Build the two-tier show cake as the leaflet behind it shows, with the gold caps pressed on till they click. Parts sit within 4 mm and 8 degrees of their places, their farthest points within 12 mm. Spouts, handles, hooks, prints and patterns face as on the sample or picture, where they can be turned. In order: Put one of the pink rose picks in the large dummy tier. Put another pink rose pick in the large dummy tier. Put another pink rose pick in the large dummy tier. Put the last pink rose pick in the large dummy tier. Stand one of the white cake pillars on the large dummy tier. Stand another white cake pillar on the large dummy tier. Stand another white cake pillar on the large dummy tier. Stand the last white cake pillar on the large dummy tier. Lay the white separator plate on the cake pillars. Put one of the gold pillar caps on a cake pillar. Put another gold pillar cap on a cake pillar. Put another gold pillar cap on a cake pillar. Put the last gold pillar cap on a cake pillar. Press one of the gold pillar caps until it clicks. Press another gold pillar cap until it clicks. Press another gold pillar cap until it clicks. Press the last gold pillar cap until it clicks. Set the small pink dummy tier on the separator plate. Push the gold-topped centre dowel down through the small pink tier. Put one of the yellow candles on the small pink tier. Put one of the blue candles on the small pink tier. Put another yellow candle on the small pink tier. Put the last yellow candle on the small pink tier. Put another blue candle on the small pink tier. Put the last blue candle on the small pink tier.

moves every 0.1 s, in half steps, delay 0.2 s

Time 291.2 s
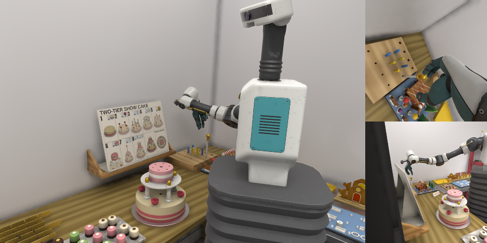C514 R532607649523596482537508592046t515516625i523578626m506578625r490540566l479539560e567572571

R555532513516532499500
R542540503512522500500
R526536493
R517520490506504501500
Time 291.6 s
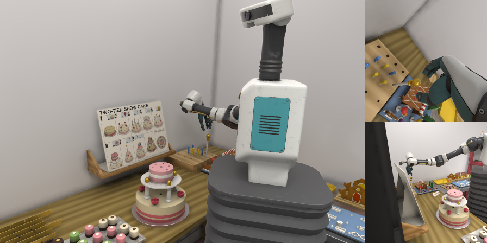C514 R541612655521597488557498582046t515516625i523578626m506578625r490540566l479539560e565574570

R513502487
hold
hold
R515512486t500507500i500494500m500495500
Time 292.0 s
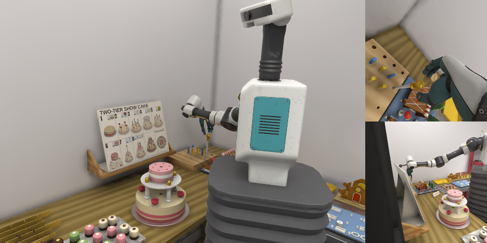C514 R542617655521597489559496581046t515516625i523578626m506578625r490540566l479539560e565575569

R515528486
R514544484i500494500m500495500
R512542485t500505500i500493500m500495500
R511534484t500505500i500494500m500495500
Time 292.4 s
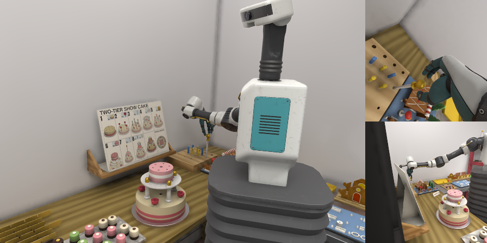C514 R542620655521597489559496580036t515522625i523572626m506573625r490540566l479539560e564577568

R511520484i500493500m500495500
R511508484t500505500i500493500m500495500
Rt500505500i500493500m500495500
Rt500505500i500493500m500495500
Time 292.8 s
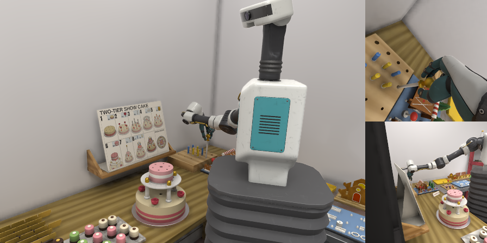C514 R542627655521597489559496581025t515527625i523565626m506568625r490540566l479539560e563579567

Rt500505500i500493500m500494500
Rt500505500i500493500m500494500
Rt500501500i500498499m500494500
Rm500494500
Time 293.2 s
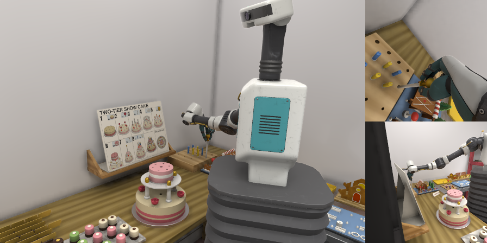C514 R542628655521597489559496581014t515531625i524558626m506562626r490540566l479539560e563579567

Rt500504499i500497499m500499500
Rt500510497i499493498m500498498r500500499l500500499
Rt501512497i499492499m500497498r500500497l500500497
Rm500496497l501500497
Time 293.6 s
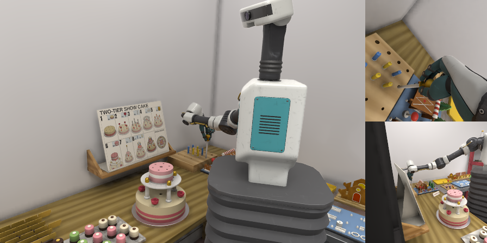C514 R542628655521597489559496581010t515531625i524556626m506558626r490540566l479539560e563579567

Rt501510497i499495498r500500497
Rt501510497i499495498m499493497r500500497l501501498
R513486487l501500498
R513470487t501509498m500494498r500500497l500500498
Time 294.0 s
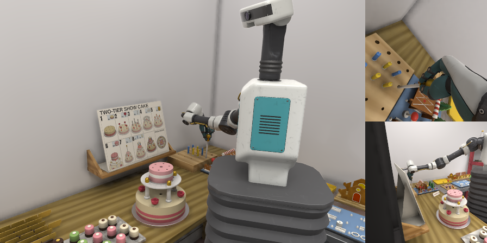C514 R542627655521597489559496581004t515536624i523550625m507559626r490540563l479539557e563579567

R513452487t500505499i500499500r500500497l500500498
R515442486t500503499i500501500m500497499l500501498
R508434483501500502500r500501499
R501422483500494500500r499502500
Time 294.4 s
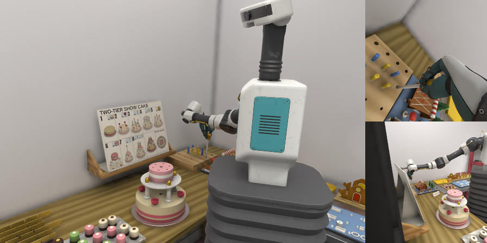C514 R542623655521597489559496581000t516538624i523549625m507558626r490540559l479540554e565577568

R484426477498484501500i500499500
R463438471497472502500
R449456463494464501500
R444462462494460501500
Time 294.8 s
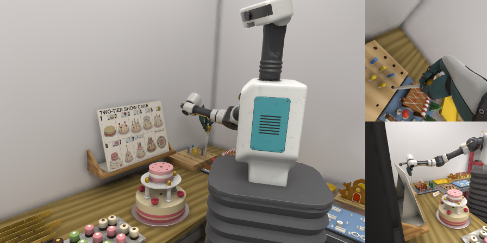C514 R539610654522597490553497585001t516538624i523549625m506558626r490542559l479540553e567573570

R444468459495458503500
R446468458495458503500
R448470457495458503500
R447470455495458503500l500500501
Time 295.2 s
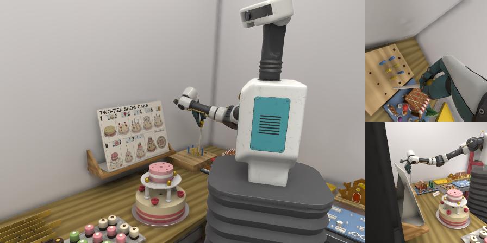C514 R528604649524597491532500595001t516538624i523549625m506558626r490542559l479540553e567573570

R447470453495458503500
R449470452495458503500
R452470449495458503500
R454470448495458503500
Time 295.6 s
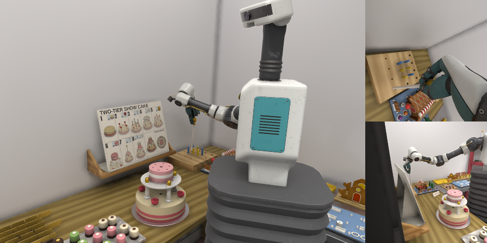C514 R515598641525597495501504600001t516538624i523549625m506558626r490542559l478541554e568573570

R456470447495458503500
R455470446495458503500
R457472445495458503500
R460472442495458503500
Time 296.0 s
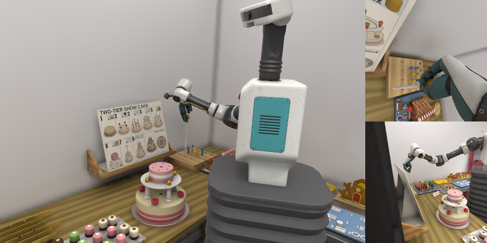C514 R507593633525597499477507597001t516538624i523549625m506558626r490542559l478541554e568573570

R462474441497458502500
R463474440497458502500
R464476438497458502500
R466474437497458502500
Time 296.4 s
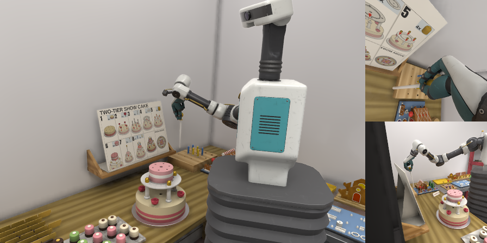C514 R498588624524597503451509587001t516538624i523549625m506558626r490542559l478541554e567573570

R467476436497458502500
R470476436498458501500
R472478435498458501500
R474478434498458501500
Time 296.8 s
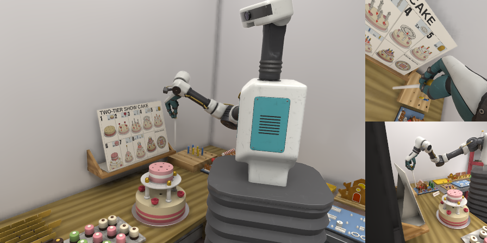C514 R489583611522597508427511568001t516538624i523549625m506558626r490542559l478541554e564574570

R477480432497458502500
R479482431497458502500
R481482432499458503500
R481482432499458503500
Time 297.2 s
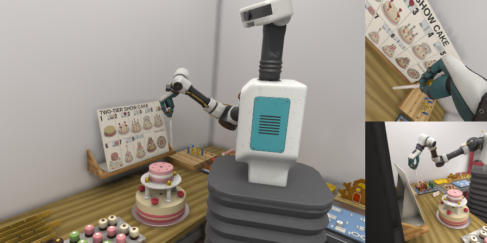C514 R485579601519597512413511548001t516538624i523549625m506558626r490542559l478541554e563574569

R482482429499456503500
R484484428498456501500t499503499
R487486428498456501500
R488486427498458501500
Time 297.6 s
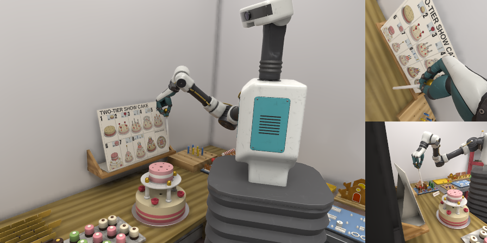C514 R481576589513598516403509522001t516538624i523549625m506558626r490542559l478541554e562574569

R491486428499458503500
R493488427499458503500
R494488429499458503500
R494488426499458503500
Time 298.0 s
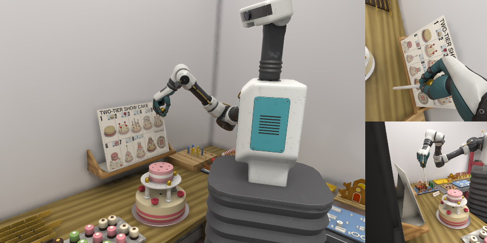C514 R478573575506598519401508491001t515538624i523549625m506558626r490542559l478541554e560574569

R496490425499456503500
R497492427499456503500
R500492427499458503500
R500492427498458504500
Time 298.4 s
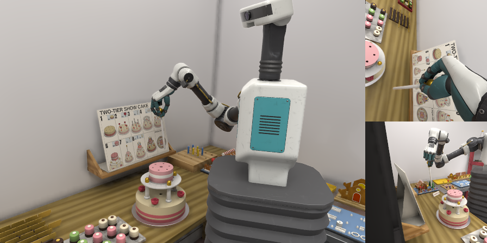C514 R477571564500598520406507467001t515538624i523549625m506558626r490542559l478541554e557575568

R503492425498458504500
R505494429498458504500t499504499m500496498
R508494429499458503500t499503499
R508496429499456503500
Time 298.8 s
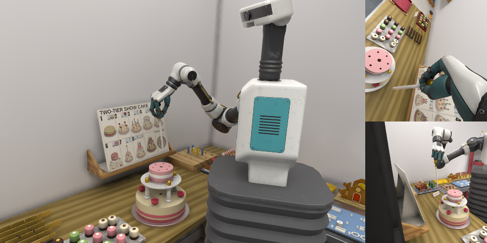C514 R478570549491598518420504440001t515538624i523549625m506558626r490542559l478541554e554577566

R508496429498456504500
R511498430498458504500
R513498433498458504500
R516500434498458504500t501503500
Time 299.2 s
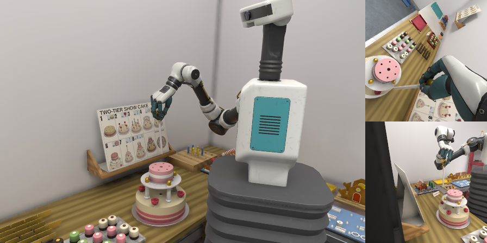C514 R479569537484598514440501420000t515537624i523549625m506557625r490542559l478541554e550579563

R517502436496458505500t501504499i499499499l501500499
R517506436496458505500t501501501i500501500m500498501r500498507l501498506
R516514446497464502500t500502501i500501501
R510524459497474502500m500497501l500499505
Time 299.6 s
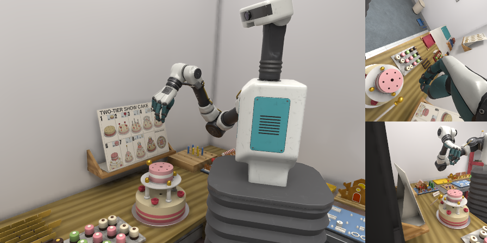C514 R483569526478597507464499407000t515540623i523549625m506554624r490542559l478540554e547582561

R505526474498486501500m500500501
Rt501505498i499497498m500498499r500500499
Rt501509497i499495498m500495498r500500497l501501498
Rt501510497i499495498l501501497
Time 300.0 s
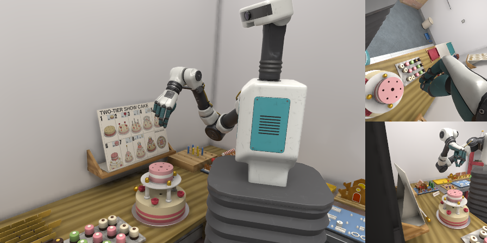C514 R484573520475597502479496402000t515541625i524551626m506552625r490540566l478539560e547585558

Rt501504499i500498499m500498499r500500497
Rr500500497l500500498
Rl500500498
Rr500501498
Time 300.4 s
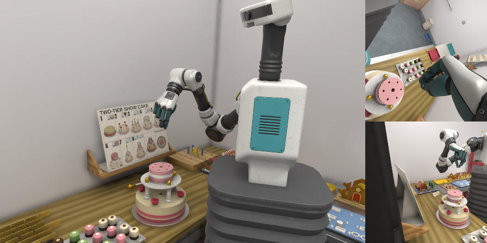C514 R485573519475597502479496402000t515542624i524550625m507551625r490540563l479540557e547585558

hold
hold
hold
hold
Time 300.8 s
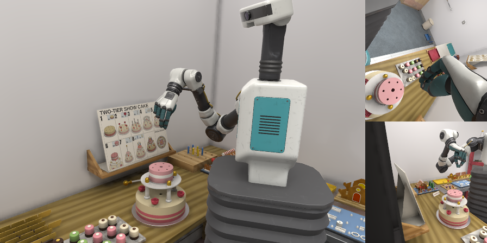C514 R485573520475597502479496402000t515542624i524550625m506551625r490541561l478540555e547585558

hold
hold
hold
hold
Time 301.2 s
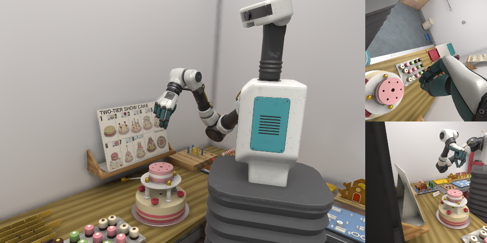C514 R485573520475597502479496402000t515542624i524550625m506551625r490541561l478540555e547585558

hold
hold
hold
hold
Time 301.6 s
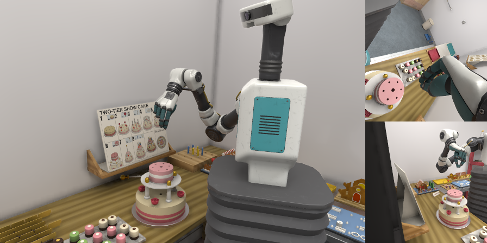C514 R485573520475597502479496402000t515542624i524550625m506551625r490541561l478540555e547585558

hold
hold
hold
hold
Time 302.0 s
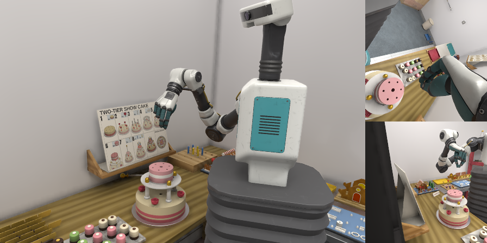C514 R485573520475597502479496402000t515542624i524550625m506551625r490541561l478540555e547585558

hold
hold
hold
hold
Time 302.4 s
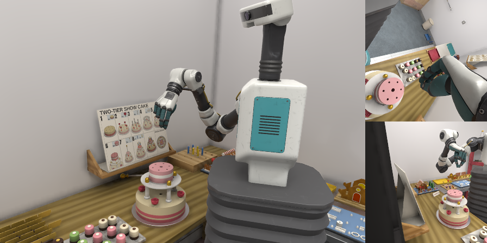C514 R485573520475597502479496402000t515542624i524550625m506551625r490541561l478540555e547585558

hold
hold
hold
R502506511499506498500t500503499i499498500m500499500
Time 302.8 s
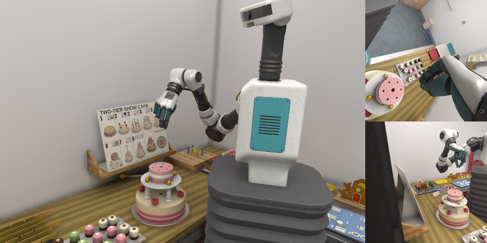C514 R485573520475597502479496402000t515542624i524550625m506551625r490541561l478540555e547585558

R503514528497514495500t500490502i502511503m500512503r500500501l501500501
R500524542492524491500t499464503i502535503m502537504r500500502l500500502
R493530542491532489500t500449499i501549499m500548501
R484534538490538487500t500456497i501542497r500500502l500500502
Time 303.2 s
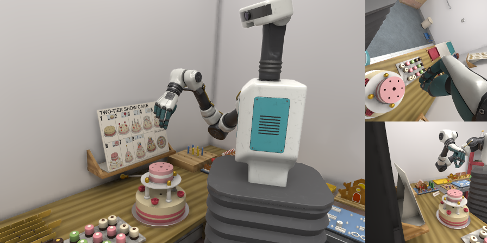C514 R485574523477597502473495404003t515538625i525555627m507557627r490541561l479540555e556580565

R480536533490540487500i497525495m498524496r500500502
R478538530488540488500r500500502l500500502
R480540529491540489500r500500502
R481542530491540489500r500500502
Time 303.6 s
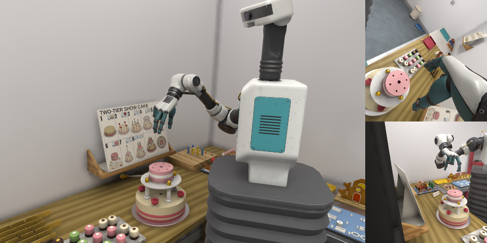C514 R483580531484599500453492412096t515491624i526602625m507601627r490541563l478540558e563578567

R481542530491540489500l501500501
R481544530490540492500
R483544529490540492500
R486546530490540492500l500499500
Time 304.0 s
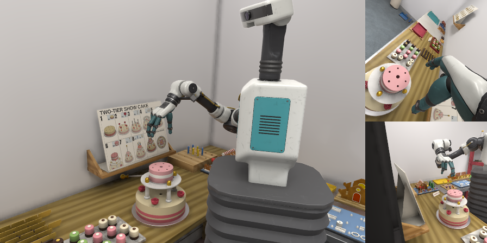C514 R480587537491600496431491428096t515488623i524605624m506606625r490541566l478540559e568578568

R487546529490542492500
R487550529491542494500
R489550528490542495500
R492550529490540495500
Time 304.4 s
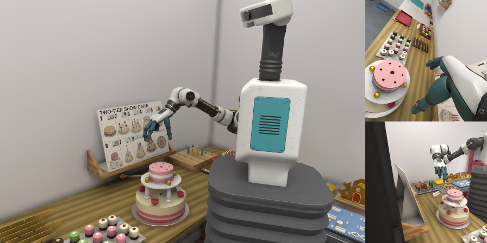C514 R477597545495599490412491453096t515488623i523605624m506606625r490541566l478539560e574581566

R493550530490540495500
R494552529491540496500
R496552528491542496500
R499554529489542497500
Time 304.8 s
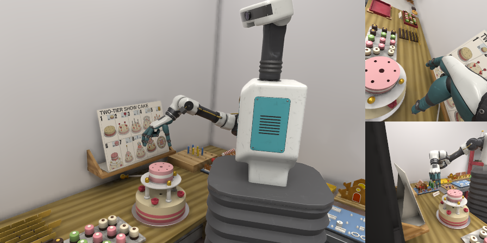C514 R475605550496599485404492475096t515488623i523605624m506606625r490541566l478539560e577583565

R502554529489540497500
R504556530490540499500
R506554529490540499500
R509556530491542501500
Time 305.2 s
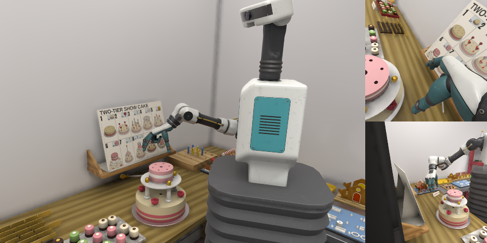C514 R474616557492597479400493506096t515488623i523606624m506606625r490541566l478539560e582588561

R510556531489542502500
R514556531489542502500
R514556531489542502500
R519556531490542504500
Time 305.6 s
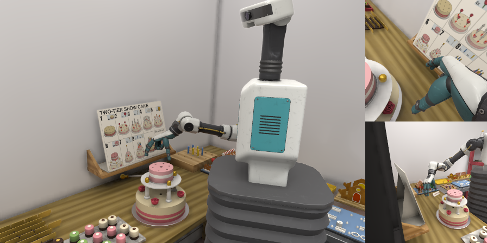C514 R475626564485596475406494533096t515488623i523606624m506606625r490541566l478539560e587592557

R519556531491540505500
R523556530490540506500
R524556532490540506500
R527556533491542508500
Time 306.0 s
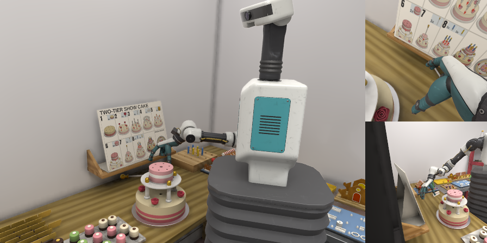C514 R478636570476593473418495557096t515488623i523606624m506606625r490541566l478539560e591596551

R524554532492542510500
R526554531490540511500
R524552532491540512500
R524552535492540514500
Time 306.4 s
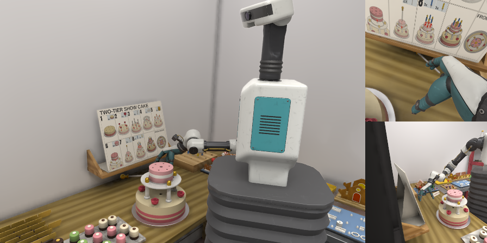C514 R481645577465590475434496575096t515488623i523606624m506606625r490541566l478539560e594599547

R519550535492540514500
R511548538492538517500
R500542542492536521500
R484538547493534523500
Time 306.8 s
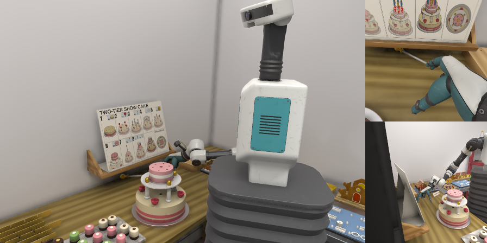C514 R484655584452585480456496590096t515488623i523606624m506606625r490541566l478539560e595604541

R469530549495532522500
R460526541495524519500
R459520525498514513500
R474512511500506507500
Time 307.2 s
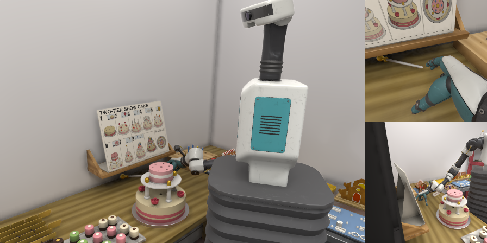C514 R481662594437577488478497597096t515488623i523606624m506606625r490541566l478539560e588609536

R491504501
hold
hold
hold
